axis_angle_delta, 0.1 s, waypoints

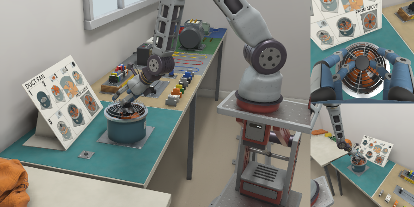R 411 -495 167, -7 -71 -70, -99 10 0, 72, tips 19 -43 146, 18 44 146, -18 25 146, -18 -25 147. Base. Camera 1486 264 713, -80 -45 -40, -50 87 0

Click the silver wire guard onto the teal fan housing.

position: 0.0 0.0 0.3; rotation: -0.90 -0.01 0.44 0.3; gripper: 7.9; thumb: 0.0 -0.7 0.0; index: 0.0 0.7 0.0; middle: 0.0 1.8 0.0; ring: 0.0 -1.9 0.0
base: 0.0 0.0 0.0
